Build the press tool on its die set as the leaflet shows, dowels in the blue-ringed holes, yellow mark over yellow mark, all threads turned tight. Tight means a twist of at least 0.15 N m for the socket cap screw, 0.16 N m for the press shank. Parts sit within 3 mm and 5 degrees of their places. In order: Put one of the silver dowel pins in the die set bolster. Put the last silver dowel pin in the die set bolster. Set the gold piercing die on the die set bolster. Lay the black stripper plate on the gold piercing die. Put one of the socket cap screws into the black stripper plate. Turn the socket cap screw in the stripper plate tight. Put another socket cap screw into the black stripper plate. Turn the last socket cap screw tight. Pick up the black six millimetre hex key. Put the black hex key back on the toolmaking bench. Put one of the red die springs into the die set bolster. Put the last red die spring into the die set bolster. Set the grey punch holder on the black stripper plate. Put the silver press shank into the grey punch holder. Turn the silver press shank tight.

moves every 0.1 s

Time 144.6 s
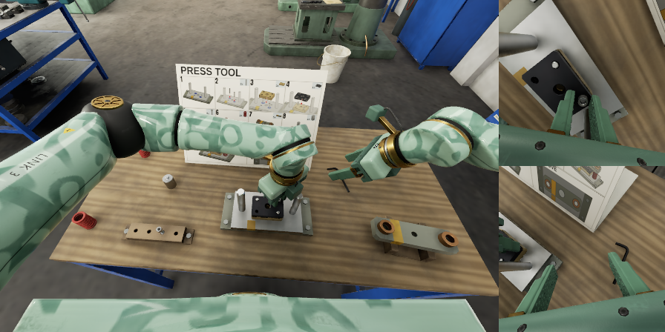C554 R563605325464586535570500571070e639545262 L525624311500600500571499570021e454556307 E500554

L500499500500446500500
L500500500500466500500
hold
hold
L500500499
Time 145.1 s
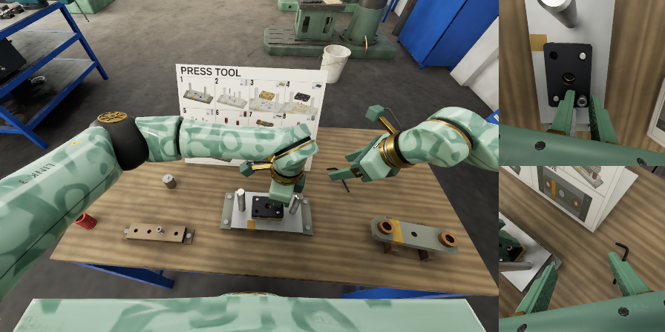C554 R563605325464586535570500571070e639545262 L525624312500600500526500597021e453561306 E500554

L500500499500504500479
L500500499500525500500
L500500499500547500500
L499500499500557501500
L499500499500559501500
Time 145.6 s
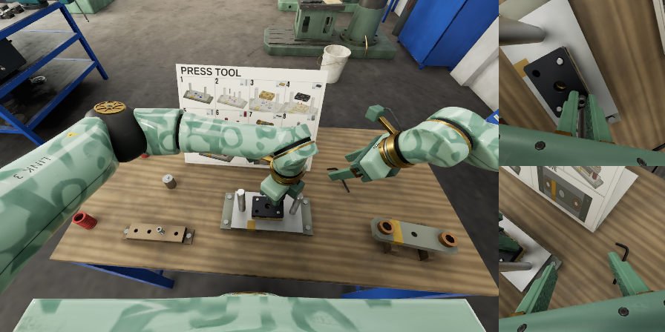C554 R563605325464586535570500571070e639545262 L525624312500600500576500565012e454556307 E500554

L499500498500559501500
L499500498500559501500
L499500498500558501500
L498500498500558501500
L498500498500559501500
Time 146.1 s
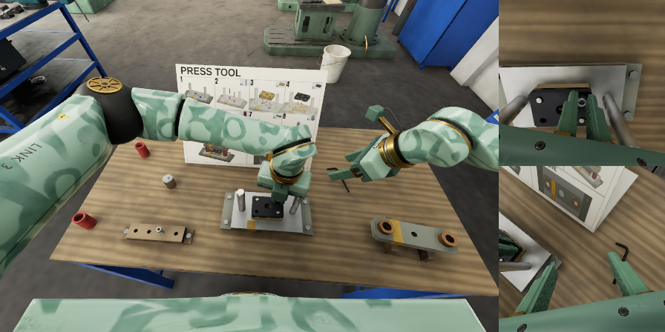C554 R563605325464586535570500571070e639545262 L525624312501600500596500471012e456548309 E500554

L498500498500559502500
L498500498500558502500
L498500498499558501500
L498500498499558501500
L497500499500558501500
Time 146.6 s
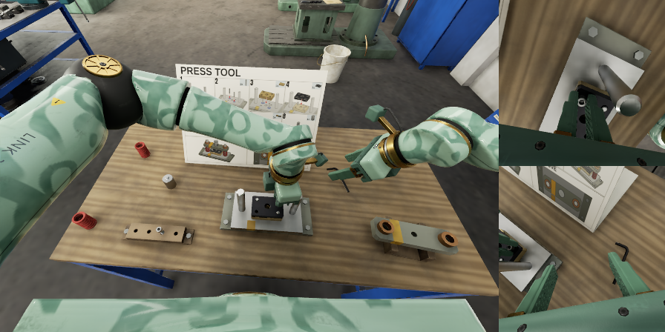C554 R563605325464586535570500571070e639545262 L525624312500600500503500400012e458541309 E500554

L497500499500559502500e504493500
L497500499500559502500
L497500499500558501500
L497500499500558501500
L497500499500558502500
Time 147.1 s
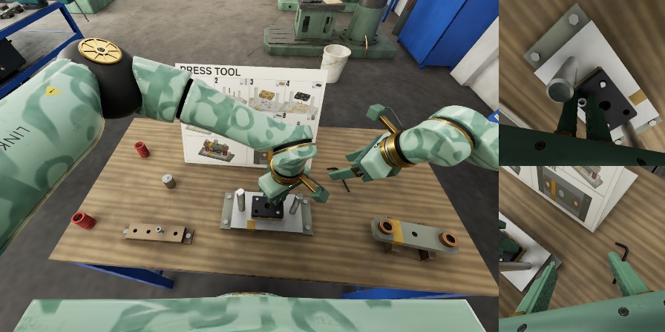C554 R563605325464586535570500571070e639545262 L525623311500600500411500454012e460536309 E500554

L497500499500558502500
L497500499500559502500
L497500499500559502500
L497500499500558502500
L498500499500550501510
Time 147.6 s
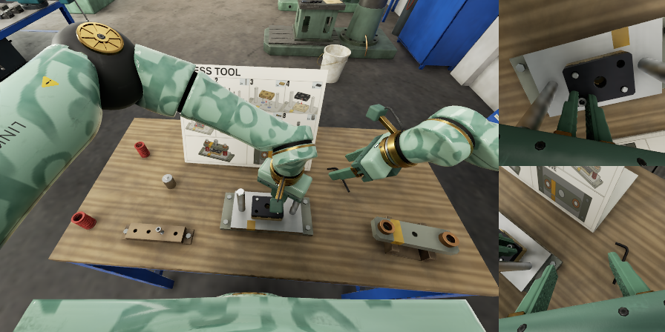C554 R563605325464586535570500571070e639545262 L525623311500600501420500560012e463531308 E500554

L498500499500509501500
L499500500500464501500
L500500500500445500500
L500499500501442500500
L500499500500441500500
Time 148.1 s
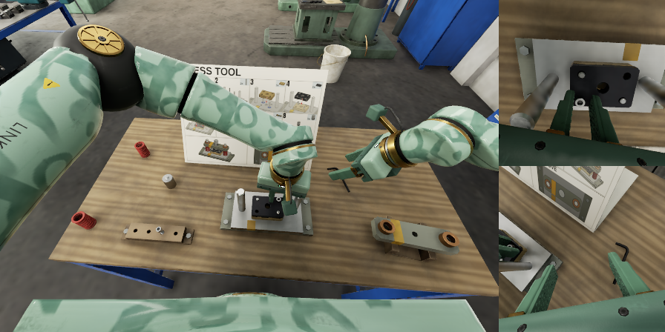C554 R563605325464586535570500571070e639545262 L525624311499600500403499524022e462533308 E500554

L500500499500441499500
L500500500501441499500e494510501
L499500500501442500500
L500500499500442500500
L500500499500441499500
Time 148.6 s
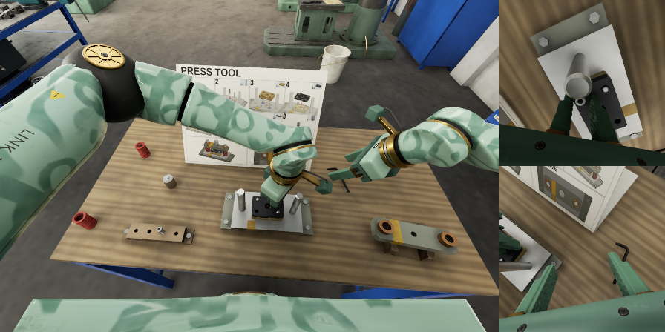C554 R563605325464586535570500571070e639545262 L525624312499600500437499422022e460538309 E500554

L500499500501441499500
L500499500501442500500
L500499499500442500500
L500500499500441499500
L500500500501441499500
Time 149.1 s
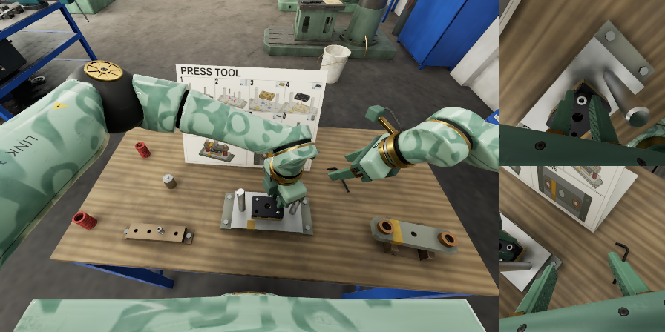C554 R563605325464586535570500571070e639545262 L525624311499600499543500410022e457544309 E500554

L500500500501442500500
L500500499500442500500
L500500499500442499500e495517499
L500499500501442499500
L500499500500441500500
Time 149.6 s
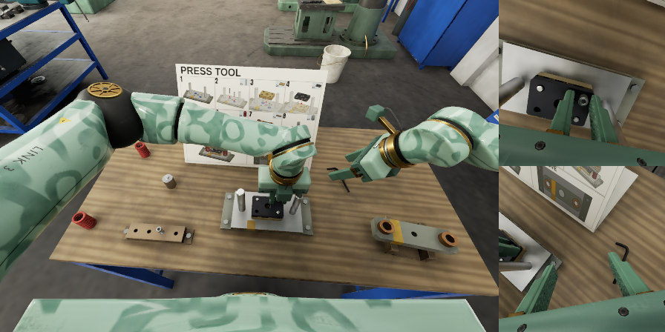C554 R563605325464586535570500571070e639545262 L525624311500600500599500511022e455551308 E500554

L500500500500441500500
L500500500501442500500
L500500499501442500500
L500500499500446499500
L500500500500466499500
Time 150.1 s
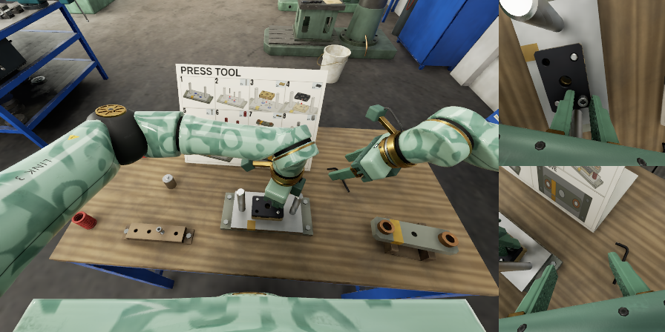C554 R563605325464586535570500571070e639545262 L525624311500600501536499593022e453559307 E500554

hold
hold
hold
L500499499500524501478
L500499499500548501500
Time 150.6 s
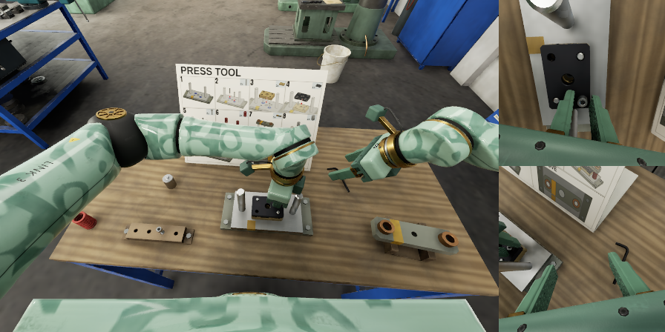C554 R563605325464586535570500571070e639545262 L525624311500600501540500592020e454559307 E500554

L500500500500556500500
L499500499500557501500
L499500499500557501500
L499500499500556501500
L499500499500556501500
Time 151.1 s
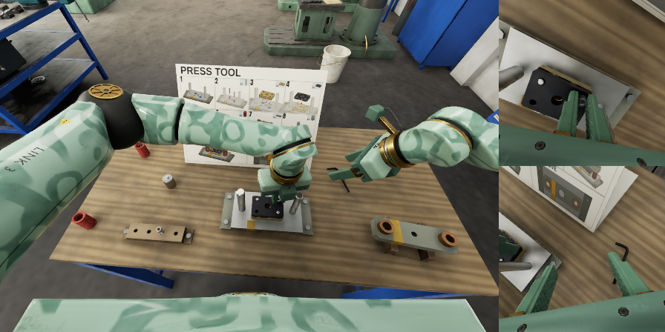C554 R563605325464586535570500571070e639545262 L525624312500600501600499508012e455550309 E500554

L499500499500557501500
L498500499501557501500
L498500499501556501500
L498500499500556501500e503491500
L498500499500556501500
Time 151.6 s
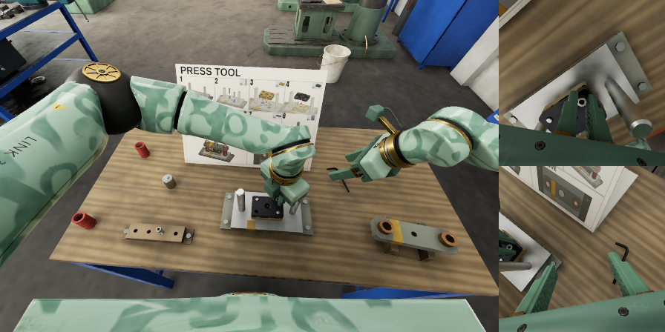C554 R563605325464586535570500571070e639545262 L525624312501600500554500416012e457544309 E500554

L498500499501556501500
L498500499501557502500
L498500499500557502500
L498500499500556501500
L498500499500556501500
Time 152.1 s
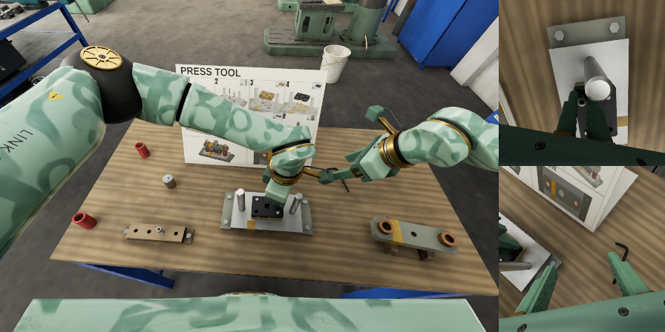C554 R563605325464586535570500571070e638545262 L525624312501600500460501408012e459538309 E500554

L498500499500556501500
L498500499500556501500
L498501499501557501500
L498501499501557501500
L498501499500556501500
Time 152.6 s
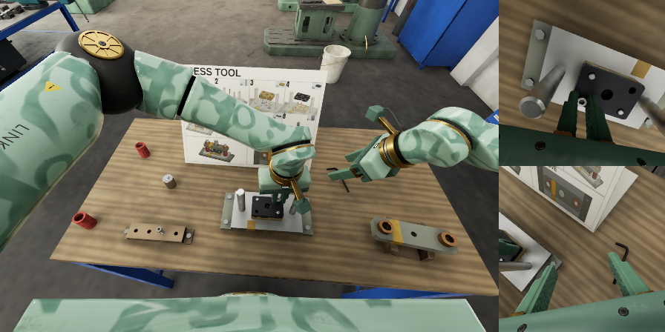C554 R563605325464586535570500571070e639545262 L525624312501600500400501504012e462534308 E500554

L498501499500556502500
L498501499500554502500
L498500499500543501500
L498500499501530501500
L498500499501519501500
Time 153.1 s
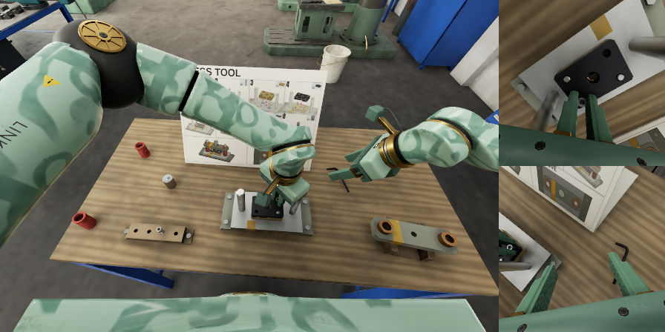C554 R563605325464586535570500571070e638545262 L525624312501600500435500576012e463531308 E500554

L498500500500510501500
L498500500500504501500
hold
L499500500500500500500
hold
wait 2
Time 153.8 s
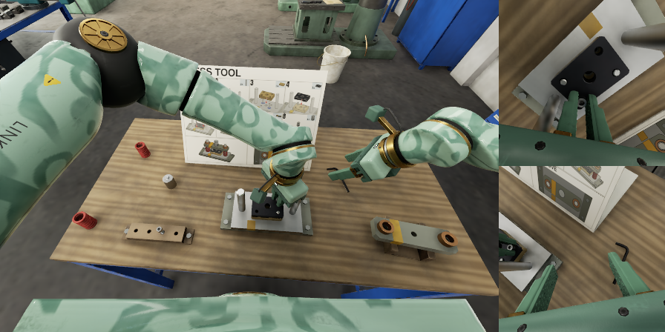C554 R563605325464586535570500571070e639545262 L525624312500600500446500584012e464531308 E500554

L499500500500500500510
L499499500
L499496499500499500500
L498486499500494500500
L496475499500489500500
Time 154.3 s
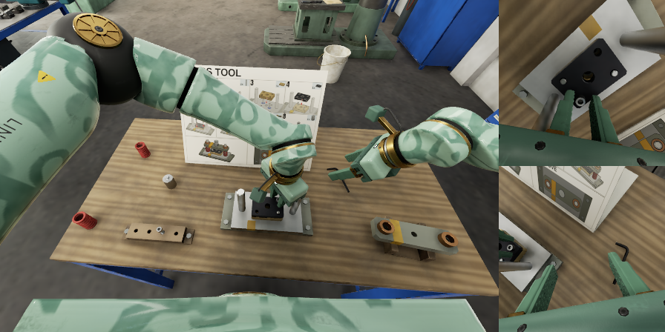C554 R563605325464586535570500571070e639545262 L524622311500600500443500582022e463529308 E500554

L491466498500479500500
L485463496500468500500
L479466494500462500500e471481500
L473473493499459500506e469483499
L471481493499457500500e468485498
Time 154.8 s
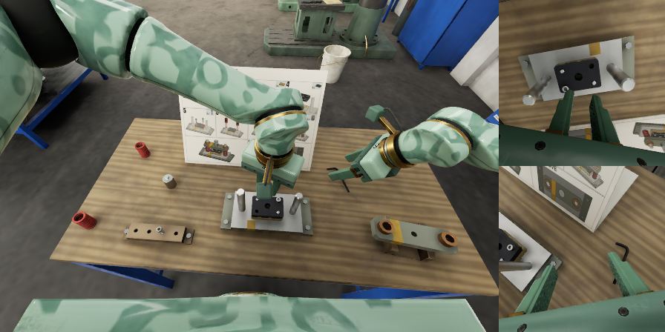C554 R563605325464586535570500571070e639545262 L515604309500600500407500536028e450517307 E500554

L471486493500457500500e469491498
L471490493500457500500e470493497
L471493493499457500500e472495496
L471496492499457500500e471499496
L472497493500458500500
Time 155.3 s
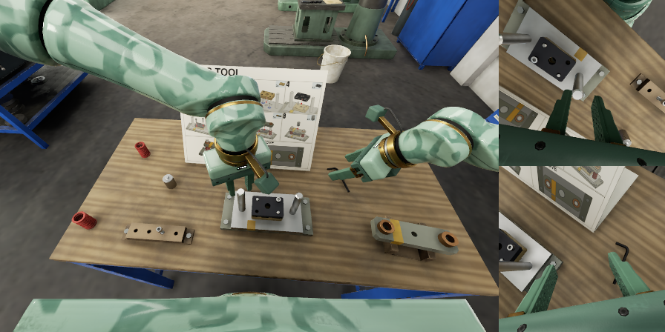C554 R563605325464586535570500571070e639545262 L501599306500600500407501463028e433513305 E500554

L472498493500457500500
L472499493499457500500
L472501493499457500500
L472502493500456501500
L472503492500456501500
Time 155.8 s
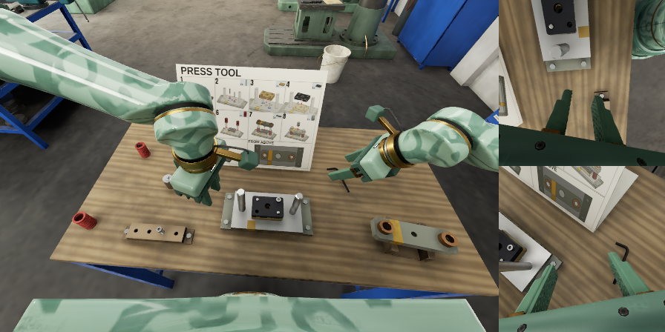C554 R563605325464586535570500571070e639545262 L483599301500600500472500404028e417516301 E500554

L472504492500456500500
L471505493500457500500
L470506493500457500500
L469508492500457500500
L468510492500458500500
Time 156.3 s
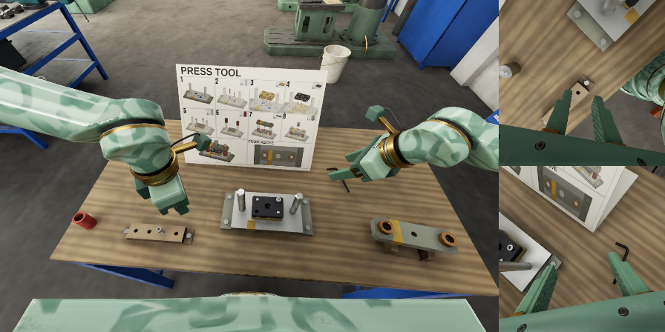C554 R563605325464586535570500571070e639545262 L469602298501600500545500411028e399522293 E500554

L466513491499458500500e470513476
L465516491499460501500e471516474
L469521492500466501500e475519476
L475525494500473500500
L486521496500484500500
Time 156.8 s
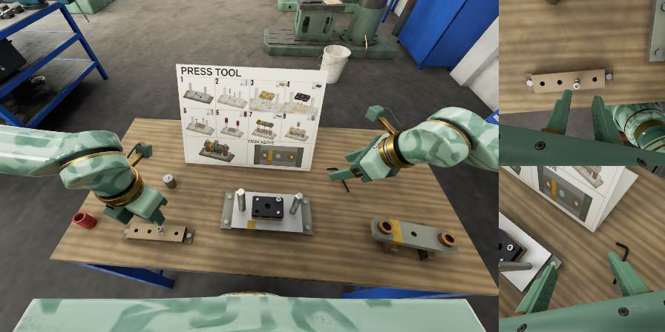C554 R563605325464586535570500571070e639545262 L450613293501600500595499468028e384532279 E500554

L494514498500493501500
L498507499
hold
hold
hold
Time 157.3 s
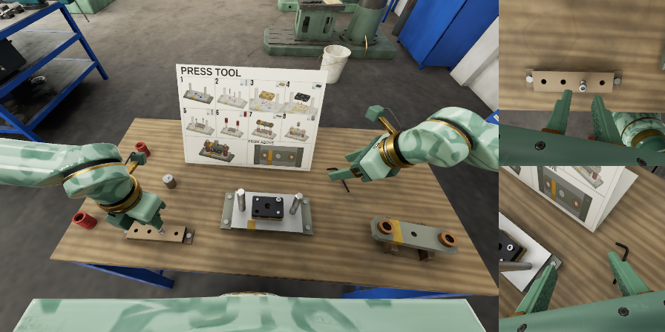C554 R563605325464586535570500571070e639545262 L448617293500600500597500474028e383534279 E500554

L501505500
L501511500
L501518499
L501522498501500499500
L500519499
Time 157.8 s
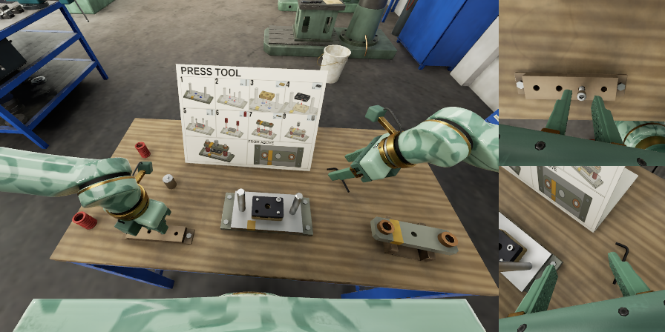C554 R563605325464586535570500571070e639545262 L449626292500600500597500474028e384539280 E500554

L500512499
L501506499
hold
hold
L499500500500500500472
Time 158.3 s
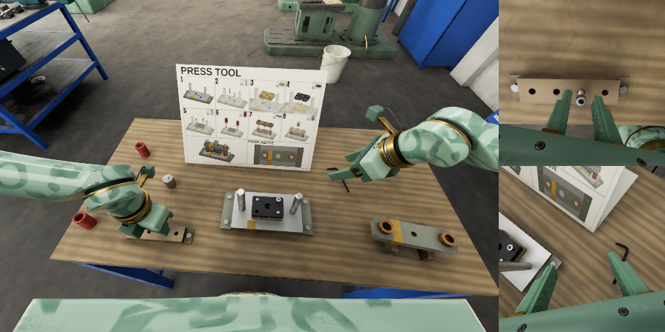C554 R563605325464586535570500571070e639545262 L449628292500600501597500474028e385541281 E500554

hold
hold
hold
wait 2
L500494499
L501487500500499500500
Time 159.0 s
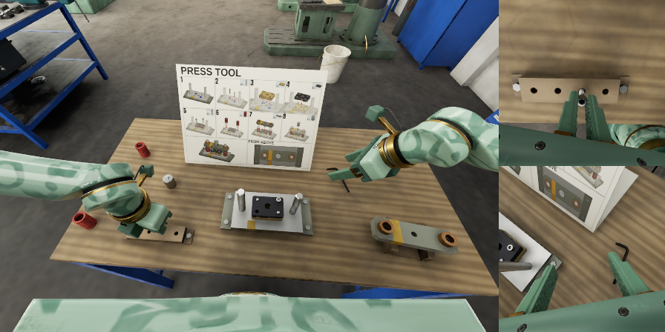C554 R563605325464586535570500571070e639545262 L449626292500600501597500474012e384541280 E500554

L504477501500496500500e501486501
L509467501500493500500
L517462503500487501500
L525462504499482501500
L532465505499477500500
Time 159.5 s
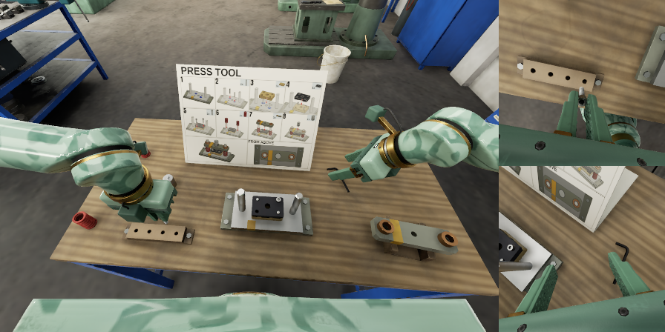C554 R563605325464586535570500571070e639545262 L458608294500600501600500498012e388532284 E500554

L537469506500474500500
L540473507500471500500
L542476508500469499500e538494527
L544479508500468499500e539493525
L545483507500468499500
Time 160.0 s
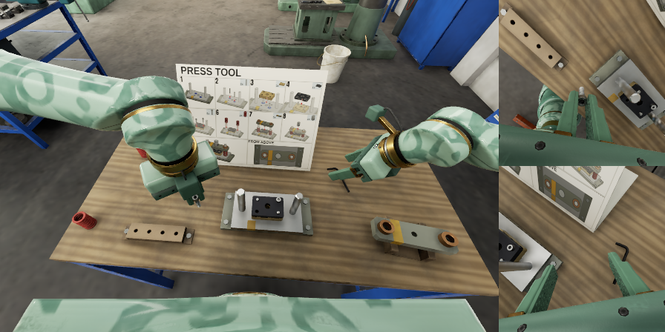C554 R563605325464586535570500571070e639545262 L480594298499600500585500553012e407528299 E500554

L546489507500469499500
L547495508500469500500
L546504508500471500500
L543513508501473499500
L534525506501476499500
